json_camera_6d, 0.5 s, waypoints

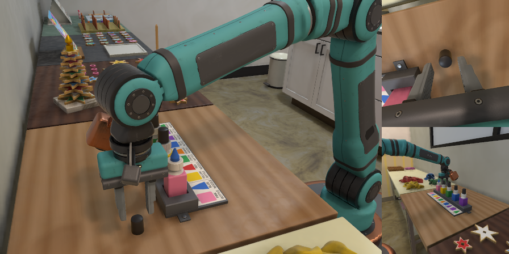R -100 151 597, -2 90 44, -93 15 -34, 40. Base. Camera 454, 2 -90 -44
{"arm": {"position": [-0.100, 0.151, 0.597], "rotation": [0.372, 0.417, -0.829, -0.928, 0.148, -0.341], "gripper": 0.040}, "base": [0.000, 0.000, 0.000]}

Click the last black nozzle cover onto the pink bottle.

{"arm": {"position": [-0.101, 0.178, 0.610], "rotation": [0.371, 0.417, -0.830, -0.928, 0.148, -0.340], "gripper": 0.040}, "base": [0.000, 0.000, 0.000]}
